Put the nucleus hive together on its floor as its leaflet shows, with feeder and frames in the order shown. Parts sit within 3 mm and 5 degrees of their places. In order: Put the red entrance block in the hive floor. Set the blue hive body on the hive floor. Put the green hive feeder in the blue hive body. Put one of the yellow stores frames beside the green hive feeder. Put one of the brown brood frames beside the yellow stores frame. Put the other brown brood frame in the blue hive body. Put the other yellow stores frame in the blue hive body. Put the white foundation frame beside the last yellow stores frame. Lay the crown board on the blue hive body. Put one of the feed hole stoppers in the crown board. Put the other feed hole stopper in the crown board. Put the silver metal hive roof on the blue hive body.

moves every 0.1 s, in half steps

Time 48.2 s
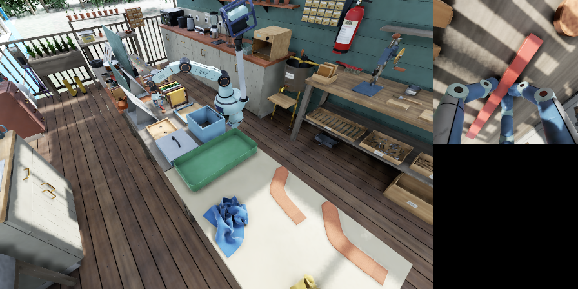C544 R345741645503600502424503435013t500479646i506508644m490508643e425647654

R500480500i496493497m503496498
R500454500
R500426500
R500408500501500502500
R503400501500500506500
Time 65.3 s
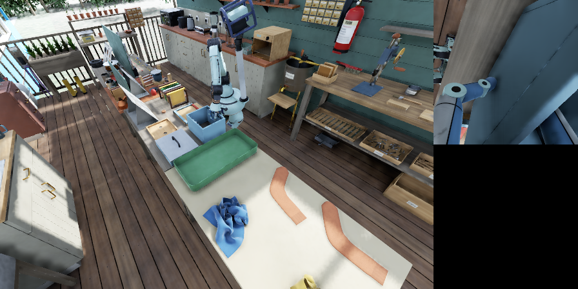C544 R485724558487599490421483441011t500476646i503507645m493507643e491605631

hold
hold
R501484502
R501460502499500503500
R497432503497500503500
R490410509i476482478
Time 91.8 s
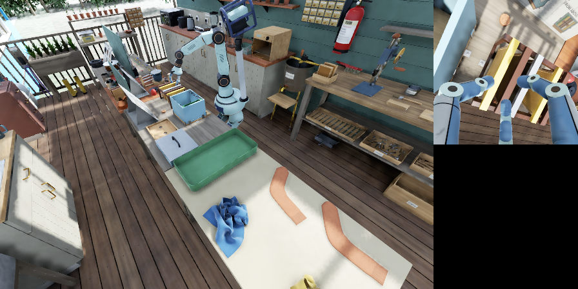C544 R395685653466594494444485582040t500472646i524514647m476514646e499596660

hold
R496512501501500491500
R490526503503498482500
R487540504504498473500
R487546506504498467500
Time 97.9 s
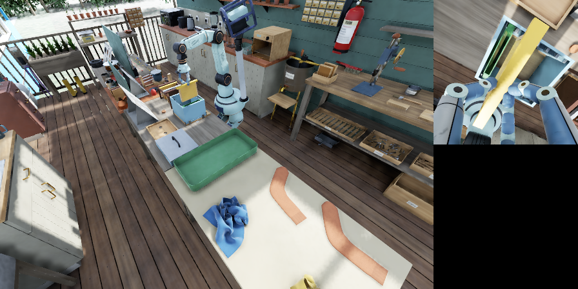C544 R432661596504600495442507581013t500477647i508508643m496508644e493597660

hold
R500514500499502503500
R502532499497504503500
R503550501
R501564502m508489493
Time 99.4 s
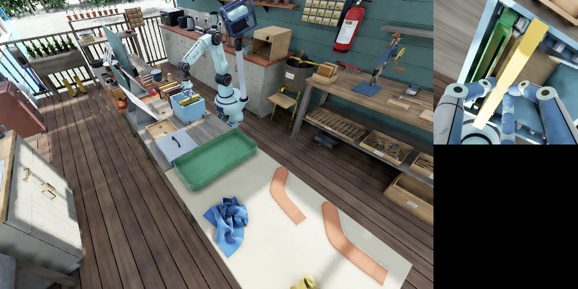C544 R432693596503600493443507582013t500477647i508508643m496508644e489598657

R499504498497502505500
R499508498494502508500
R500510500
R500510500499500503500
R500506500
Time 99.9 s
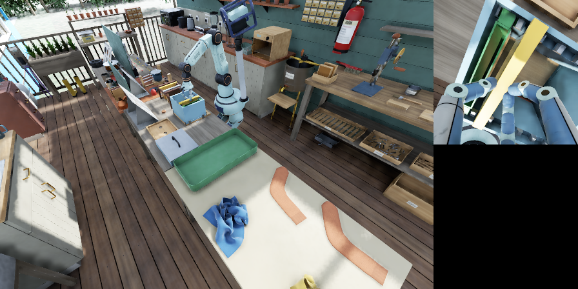C544 R432696596499600491443507582013t500477647i508508643m496508644e490598657

R503500503
R506498504
R506500504
R503502501501500497500
R500504500t500514494i494494496m507488494
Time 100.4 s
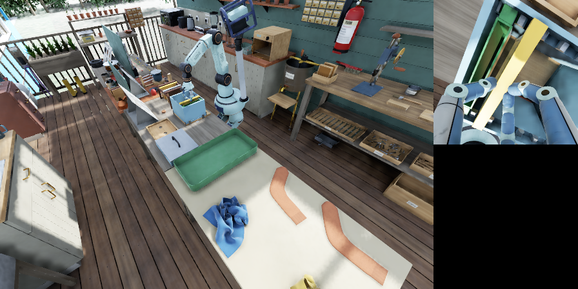C544 R432697596499600491443507582013t500477647i508508643m496507644e491597658

R500506500501500497500
R497506499501500497500
R497508499
R499508498
hold
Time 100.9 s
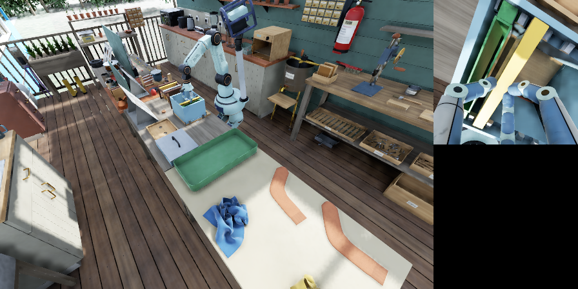C544 R432699596501600492443507582013t500477647i508507643m496507644e489598656

hold
hold
R500500500t500507497i497497498m504494497
Rt500501500i499500500m501500500
Rt500498500i502501500m498501500
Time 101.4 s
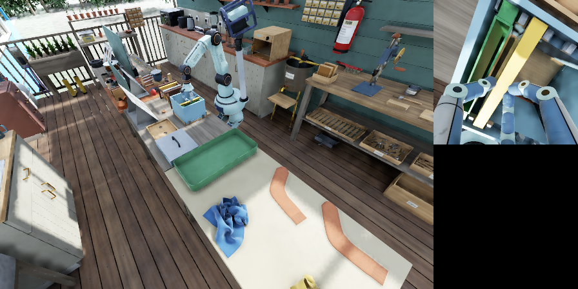C544 R432699596501600492443507582015t500475648i509508643m495508645e489598656

Rt500496500i504502500m496502500
Rt500496500i504502500m496502500
Rt500496500
R500500500m498501500
Rt500496500
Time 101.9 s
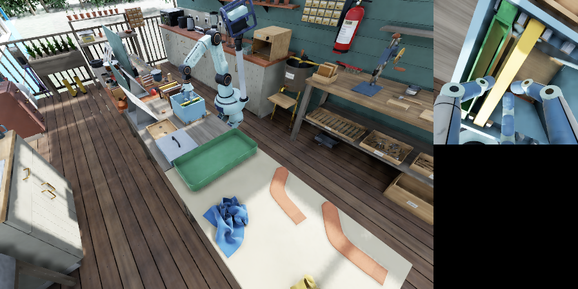C544 R432699596501600492443507582022t500473647i513510643m491510645e489598656

Rt500496500
hold
Rt500495501
hold
hold
R499480503t500495502
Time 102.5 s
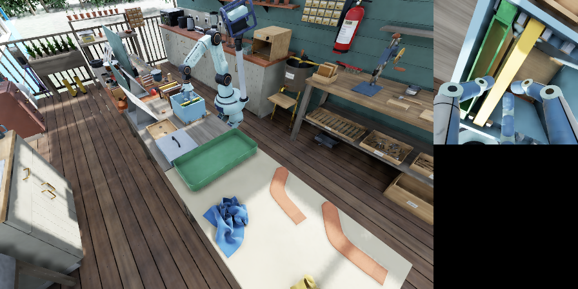C544 R432699596501600492443507582023t500472646i513510644m491511645e489598656

R494462508t500491502i505502501m491504501
R485462524501500504500t500497500i508503502m488504501
R471470541500500506500t500504499i508503502m488503501
R456472558501498508500t500507499i506502502m492501501
R447474571501498510500i504501501
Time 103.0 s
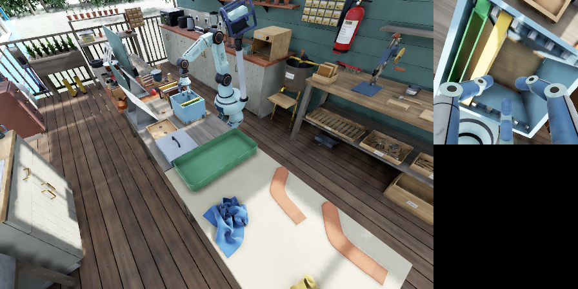C544 R424689607496600492442504582038t500471647i522513646m478514646e493597660

R443474577502498512500
R440474580502498514500
R438476583503500516500
R440482582505500515500
R441488584505500515500
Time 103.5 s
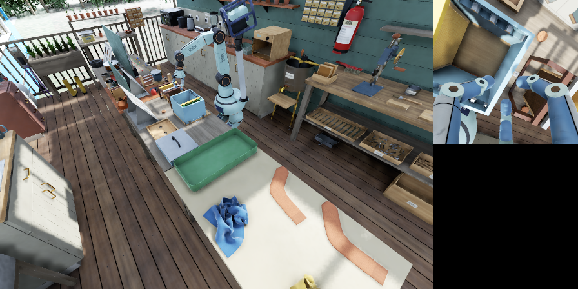C544 R408683629484598493442496581038t500472647i523514646m477514646e497596662

R441494586504500518500
R444502587504500520500
R446506589504500520500
R448508586504500520500
R452510578505500517500
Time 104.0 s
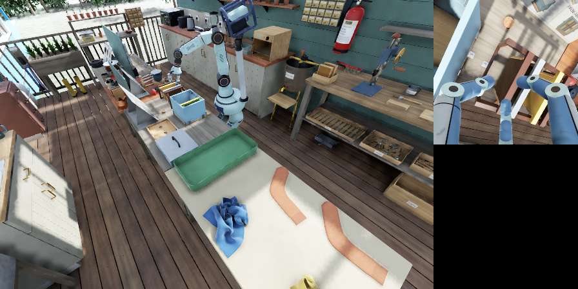C544 R393684652468595495443485581038t500472647i523514646m477514646e497596660

R461508563504500513500
R472506545504500511500
R486504523
R496502508
hold
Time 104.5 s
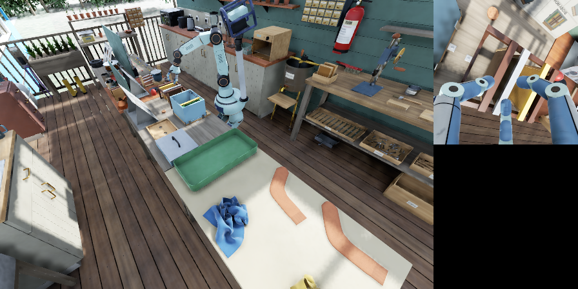C544 R389685661463593496443481580038t500472647i523514646m477514646e495597660

hold
hold
hold
hold
hold
R497510503500500494500
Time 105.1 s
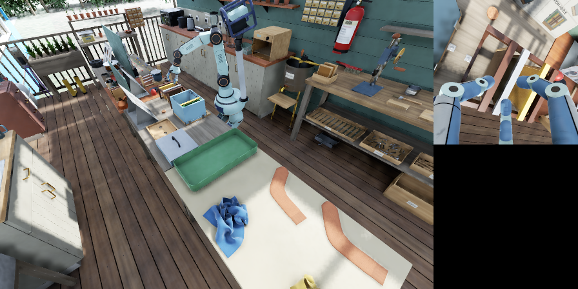C544 R389685661463593497444480580038t500472647i523514646m477514646e495597660

R494520506501500485500
R492532507501500477500
R490538507502500472500
R488540508503500470500
R488540508503500470500
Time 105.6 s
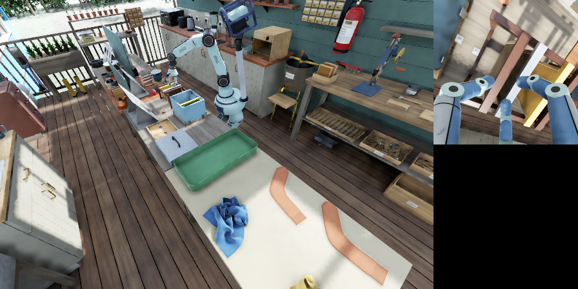C544 R387693663483599498441492580039t500472647i523514646m477514646e480600660

R490540507502500472500
R492536507502500479500
R495532504500500487500
R498530501500500494500
R500530500
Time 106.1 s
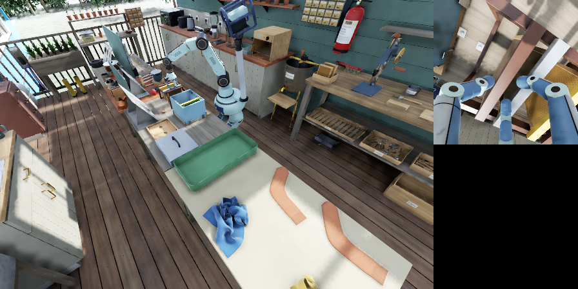C544 R386704664501600499440501580039t500472647i523514646m477514646e466605661

R500526500
R500514500
R500504500
Ri501500501
Rt500505500i497498501m503498501
Ri496498500
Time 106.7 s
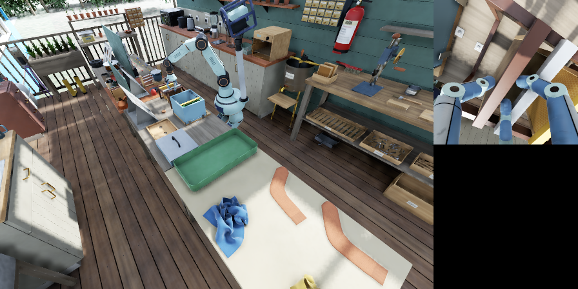C544 R386707664500600499440501580035t500475647i522513647m478513647e465606661

R500500500499500498500t500505500i495497500m504497500
Rt500501500i495497500m505497500
Ri495497500m505497500
Ri499500500m505497500
Rm506497499
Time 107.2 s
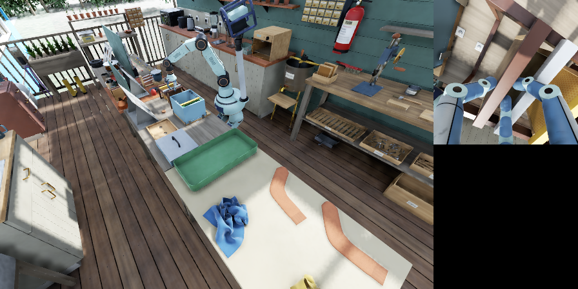C544 R386707664501600498440502580026t500476647i517511647m484510647e464606661

Rm506496499
Rm505496499
Rm505496500
Rm505496499
Rm506495499
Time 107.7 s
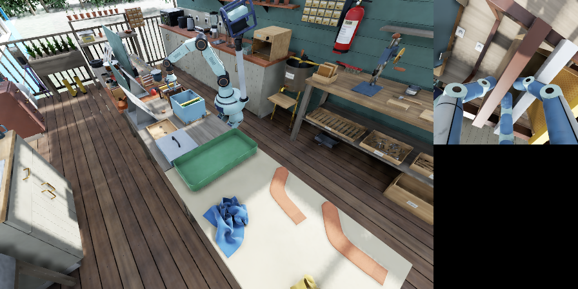C544 R386707664501600498440502580024t500475647i518511647m489508648e464606661

Rt500504498i496497498m505496497
Rt500510496i490493495m509493493
Rt500515494i484491492m514489490
Rt500516494i487492493m512489491
Ri493494496m509488493
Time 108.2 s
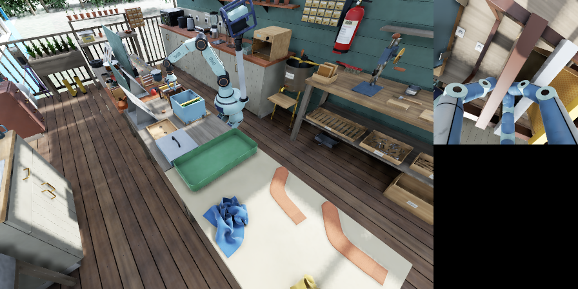C544 R386707664501600498440502580013t500477647i509507643m496508645e464606661

Ri496494497m507487493
Rt500514494
Rm506486494
hold
R501488502i497493497
R499466503497504499500t500515493m505485493
R497440503495508497500
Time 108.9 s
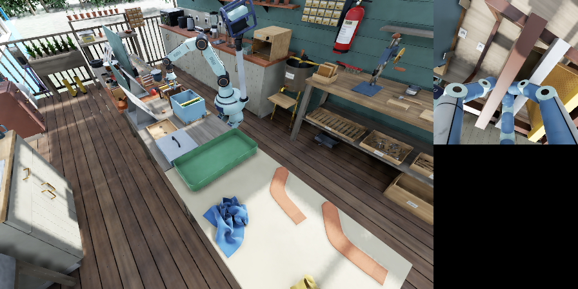C544 R386703664501600498441503581013t500476647i509506643m496507645e465605661

R497418505494510496500
R499404504496508495500i498494498m504485494
R501398502
R500394500m503485494
R500394500
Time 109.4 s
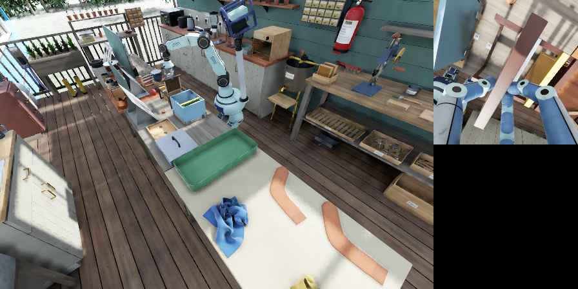C544 R385675665504600495446506584013t500475647i509506643m495506645e470603662

R507400489
R521408472t500517492i500494498
R536430449
R549462430
R557484417497500499500
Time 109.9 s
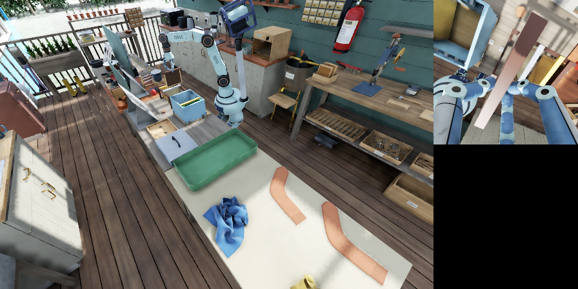C544 R394657652503600495446506584013t500475647i509505643m495506645e478600660

R559494414
R559498414i500493499m502486495
R561498413
R561498413
R561498413499502498500
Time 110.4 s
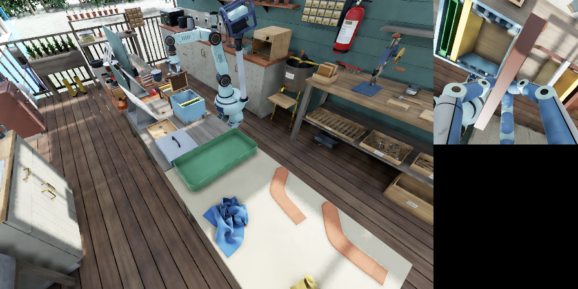C544 R410656628503600495446506584013t500475647i510505644m495506645e490597659

R559498414t500518492i501493498
R559498414
R557500417
R553506422
R540516441
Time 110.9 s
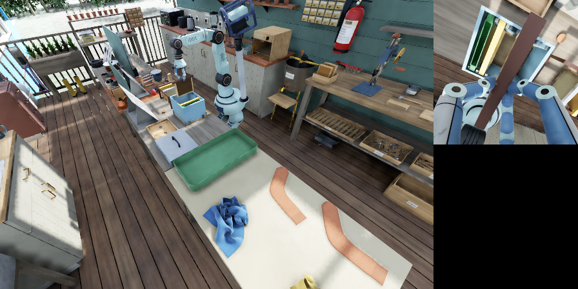C544 R425656606503600496446505584013t500475647i510505643m495506645e494597660

R523528465497502499500
R508528487
R501514497497500499500
hold
R500500500
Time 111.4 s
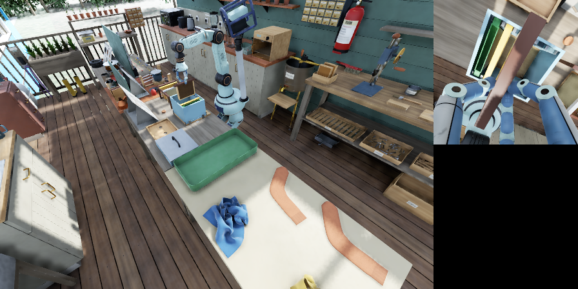C544 R426661603504600494447507584013t500475647i510505643m495506645e494597661

hold
R498508501
R496524501500502500500
R496544501
R498560501
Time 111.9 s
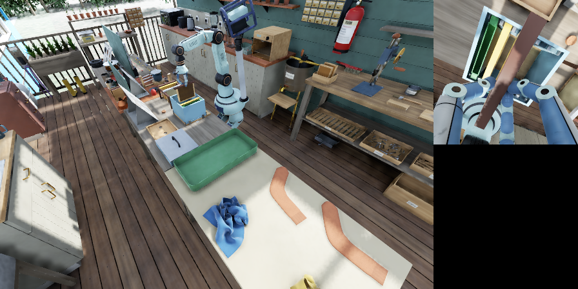C544 R426668603504600494448507585013t500475647i510505643m495506645e493597660

R500570500
R500574500
R500574500
R500572500
R500564500
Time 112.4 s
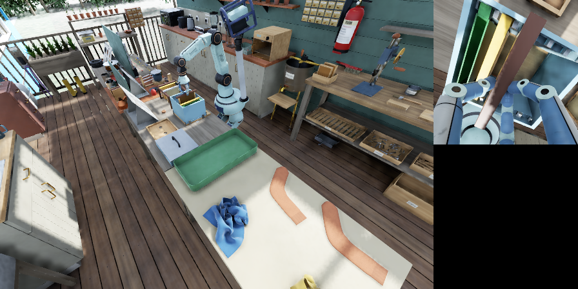C544 R426688603504600495448507585013t500475647i510505643m495506645e490597658

R500550500498502501500
R500532500
R500514500500500500500
hold
hold
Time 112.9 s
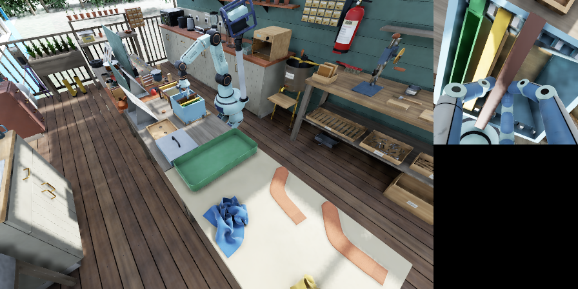C544 R426694603504600494448507585013t500475647i510505643m495506645e488598656

hold
R500500500497500503500
R498504501496500506500
R498510501
R500512500
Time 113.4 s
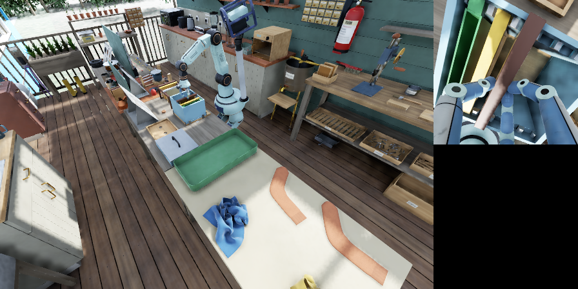C544 R426695603501600492448507585013t500475647i510505643m495506645e489598657

R500508500
R503504501
R506502504
R508502504
hold
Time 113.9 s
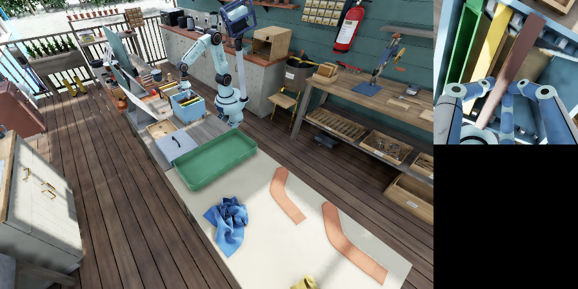C544 R427697604501600492448507585013t500475647i510505643m495506645e490598657

R500504500501500497500
R497506499
R495510497501500497500
R497510499
R497510499
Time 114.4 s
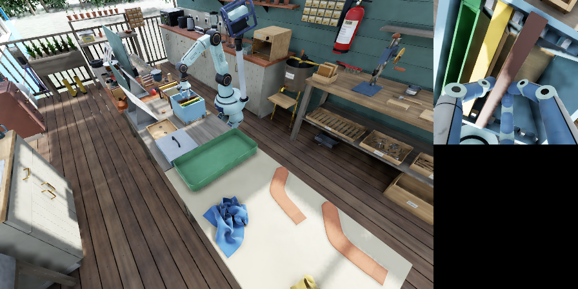C544 R427698604503600493448508585013t500475647i509505643m495506645e488598656

R497510497
hold
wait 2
R500500500500500500500
hold
hold
